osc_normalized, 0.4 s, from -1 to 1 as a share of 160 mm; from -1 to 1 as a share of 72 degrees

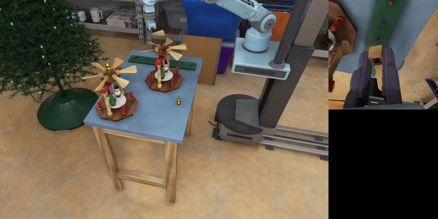R 686 245 968, 3 1 -100, 51 -86 0, 14. Base. Camera 261 1422 1580, 20 -68 -71, -96 -27 -2

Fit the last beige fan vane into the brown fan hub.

[-0.050, 0.217, 0.285, -0.010, 0.012, -0.421, 0.99, 0.000, 0.000, 0.000]
